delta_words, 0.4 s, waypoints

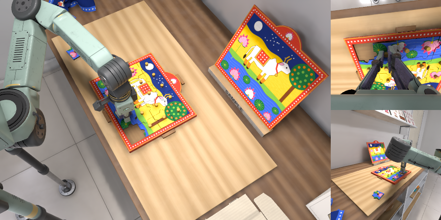R -134 884 452, 0 100 0, -43 0 90, 9. Base. Camera 1764, 0 88 47, 100 0 0

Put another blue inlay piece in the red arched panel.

R right 1 down 8 ccw 1 close 9 B500500500
